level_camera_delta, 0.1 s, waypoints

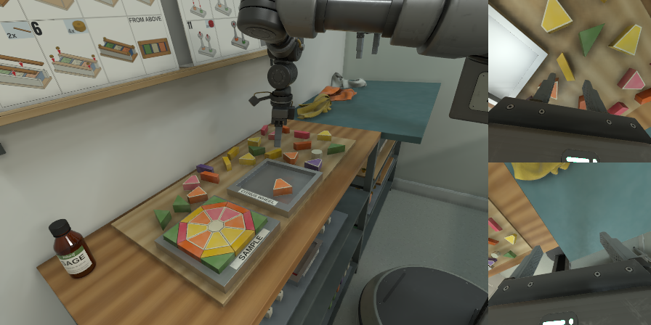R 485 146 1113, 0 100 0, 77 0 63, 110. L 80 346 784, -10 100 2, 16 -1 99, 52. Base. Camera 420, -5 47 88, 100 10 0

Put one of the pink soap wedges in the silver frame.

R500500500 L506500556501508504500 B500500500
